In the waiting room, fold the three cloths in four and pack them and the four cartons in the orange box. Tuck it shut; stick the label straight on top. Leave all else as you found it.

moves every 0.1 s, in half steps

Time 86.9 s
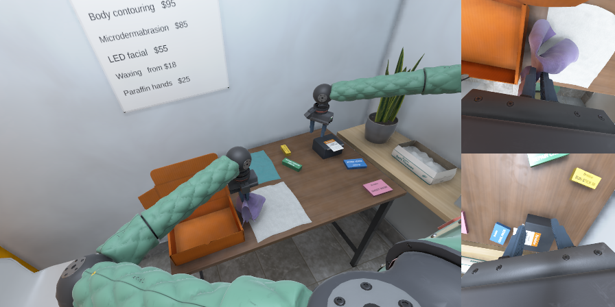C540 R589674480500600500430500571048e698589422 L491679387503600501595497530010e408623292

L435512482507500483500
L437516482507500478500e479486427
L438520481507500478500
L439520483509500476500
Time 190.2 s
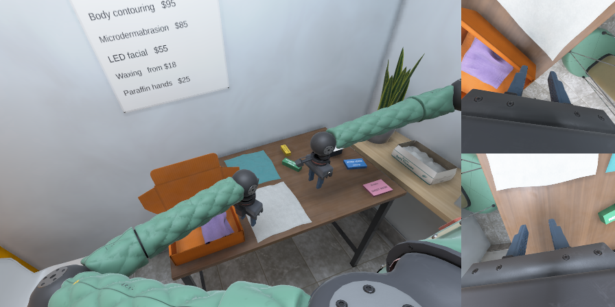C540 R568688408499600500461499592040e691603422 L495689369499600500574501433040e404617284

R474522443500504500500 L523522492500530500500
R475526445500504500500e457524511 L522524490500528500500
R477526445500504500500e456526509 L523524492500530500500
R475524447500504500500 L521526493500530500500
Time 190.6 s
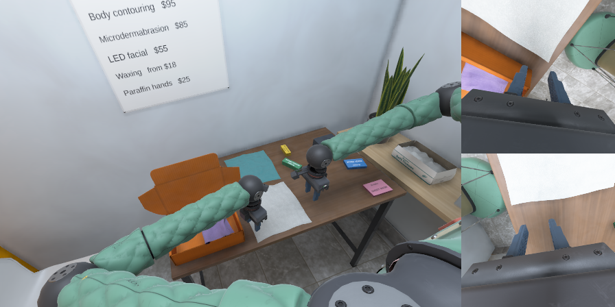C540 R562694397500600500464500593040e683608424 L500695368499600500558501418040e405620286

R478528448500504500500 L521528493500528500500e507506521
R478530448500504500500 L520528491500528500500
R479530452500504500500 L519528493500528500500
R483526457500504500500 L516526492500526500500
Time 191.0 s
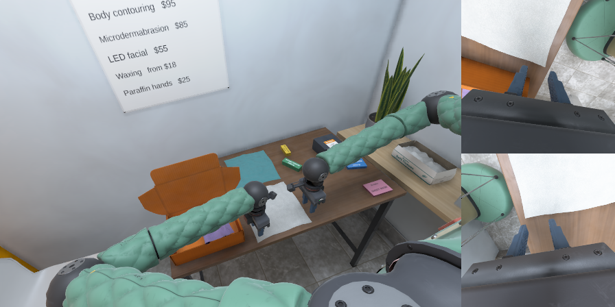C540 R557701387500600500467500594040e675616425 L503701366499600500540500409040e407621289

R486520467 L513520495500520500500
R491512475 L511512496500514500500
R497506486 L508506497500508500500
hold
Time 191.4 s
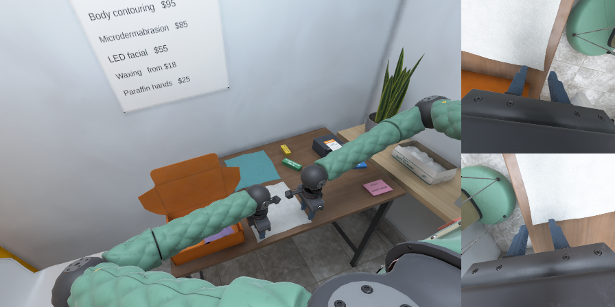C540 R555703383500600500468500595040e671620424 L505704366500600500532500405040e407623291

R502498499
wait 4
R504498501
hold
hold
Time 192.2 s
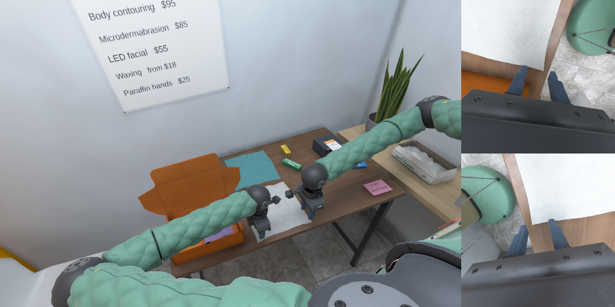C540 R556703384500600500467500595040e671620424 L505704366500600500532500405040e407623290

hold
R501508497501502502500 L502506499
R502518499 L502516499
R504524499 L503522501503500501500
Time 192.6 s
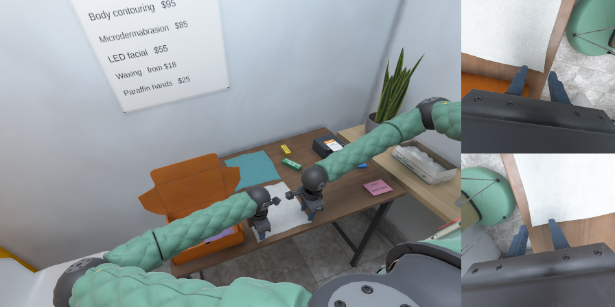C540 R556706384499600500468499595040e671621424 L505706366500600500532500405040e408623290

R502522499502500499500 L501522502
R502524499 L503522501
R502524499503500501500 L502522499502500499500
R502524499 L503520501
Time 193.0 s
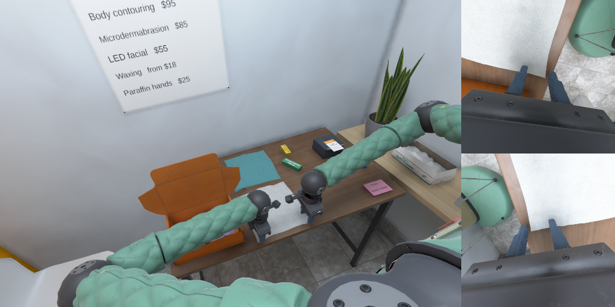C540 R556711384499600502468498595040e671624423 L504711366500600502532502405040e409626290

R502520499503500501500 L503518501503500501500
R501512497 L502510499
hold
L502498499
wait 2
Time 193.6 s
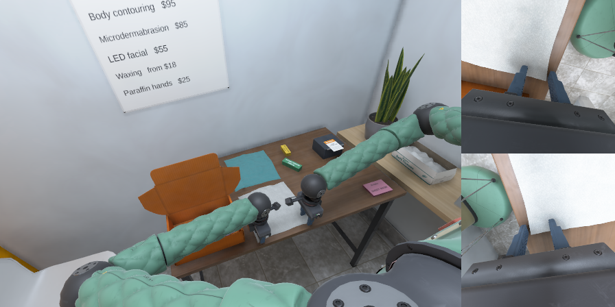C540 R556714384499600502468497595040e671625422 L505714367499600502532503405040e409627290

hold
R502500499 L501500497
R502502499 L501502497
R502504499 L502504499
R502504499 L502504499
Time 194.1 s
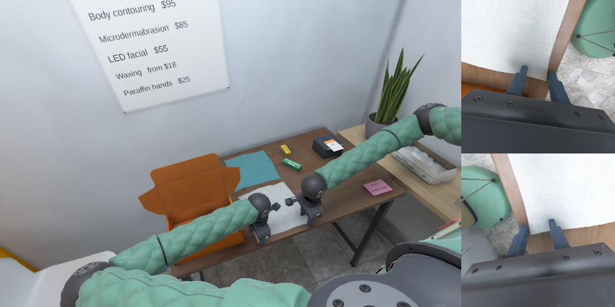C540 R556715384499600502468497595040e671626422 L504715367499600502532503405040e409628290

R502506499 L502504499
R502506499 L502504499
R502504499 L504504499
R502504499 L504504499
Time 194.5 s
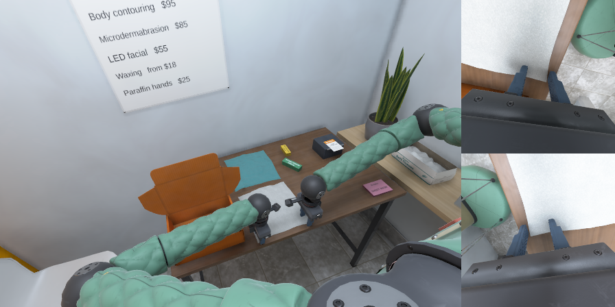C540 R556716384499600502468497595040e670626422 L505716367499600502532503405040e410628290

R502506499 L502506499
hold
hold
R502504499500500500495 L500504500500500500493
R503504501 L501504502
